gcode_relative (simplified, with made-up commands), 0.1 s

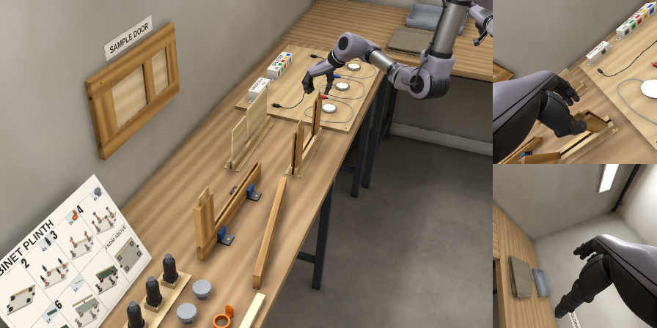R 391 -295 1224, 57 -59 -57, 76 12 64, 96, tips 15 -12 123, 26 105 124, 5 106 125, -16 106 122, -40 102 103. L 427 374 1070, -3 -2 -100, -82 -58 3, 40, tips 15 -20 125, 23 -75 126, 5 -75 125, -13 -74 121, -34 -75 109. Base. Camera -977 1389 2010, 71 -37 -60, -45 -89 1

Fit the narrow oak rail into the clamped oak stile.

T2 G91 G1 X-0.1 Y0.3 Z-19.9
